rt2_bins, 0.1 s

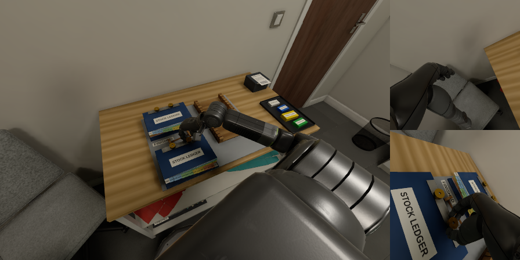R 407 -291 83, 0 0 -100, 92 40 0, 23, tips 15 27 124, 24 66 125, 7 66 126, -10 40 66, -21 39 59. L 525 173 441, 0 0 -100, -100 0 0, 96, tips 15 12 123, 21 -106 124, 4 -106 125, -13 -107 122, -28 -104 102. Base. Head -38 50. Camera 53 -48 662, 50 -40 -77, -62 -79 0

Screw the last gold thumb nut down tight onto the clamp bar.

0 128 128 128 128 128 128 200 128 127 128 128 126 128 128 129 127 128 128 128 128 128 128 128 128 128 128 128 128 0 128 128 128 128 128 128 128 128 128 128 128 128 128 128 128 128 128 128 128 128
